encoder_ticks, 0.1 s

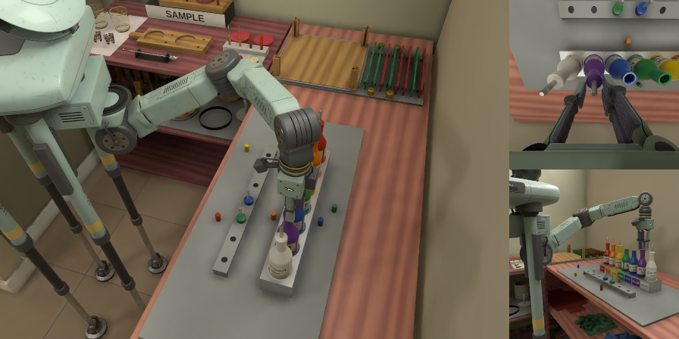R joints -4 115 82 76 67 103 128, 667 -341 234, 0 0 -100, 40 92 0, 27. Torso joints 609. Base. Camera 554 -883 981, 4 67 -74, 99 -10 -4
2002,3355,2978,2910,2814,3224,3500,27,609,0,0,2048

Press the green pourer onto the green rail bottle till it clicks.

2000,3369,2966,2906,2803,3237,3497,27,609,0,0,2048
